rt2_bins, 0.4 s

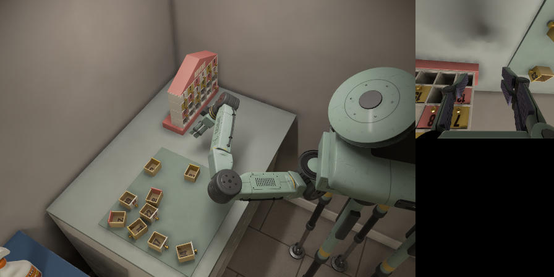R 726 -197 125, 55 -8 -83, 15 99 0, 64. Base. Camera 406 774 1255, 18 -62 -76, -97 -26 -1

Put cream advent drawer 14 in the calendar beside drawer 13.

0 117 204 124 129 125 154 119 128 128 128
